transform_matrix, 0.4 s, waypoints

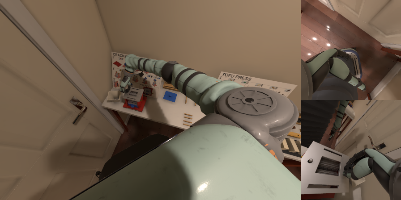R 519 -98 998, -1 0 -100, -33 94 1, 18, tips 12 23 105, 18 52 105, 3 54 105. L 161 205 618, 53 -68 -51, 27 -43 86, 81, tips 13 10 103, 18 -89 104, 3 -90 105. Base. Head -29 57. Camera 54 -33 1563, 47 -26 -84, -48 -88 0
right matrix: -0.943 -0.331 -0.014 0.519 -0.331 0.944 0.004 -0.098 0.012 0.008 -1.000 0.998; gripper: 0.018; thumb: 0.012 0.023 0.105; index: 0.018 0.052 0.105; middle: 0.003 0.054 0.105
left matrix: 0.803 0.268 0.533 0.161 0.594 -0.433 -0.678 0.205 0.049 0.860 -0.507 0.618; gripper: 0.081; thumb: 0.013 0.010 0.103; index: 0.018 -0.089 0.104; middle: 0.003 -0.090 0.105
base: 0.000 0.000 0.000
head: -0.499 0.999

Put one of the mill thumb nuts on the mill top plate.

right matrix: -0.991 -0.132 -0.007 0.519 -0.132 0.991 0.001 -0.097 0.007 0.002 -1.000 0.995; gripper: 0.003; thumb: 0.013 0.034 0.102; index: 0.017 0.046 0.103; middle: 0.004 0.049 0.103
left matrix: 0.805 0.264 0.531 0.160 0.591 -0.434 -0.680 0.205 0.051 0.861 -0.506 0.618
base: 0.000 0.000 0.001
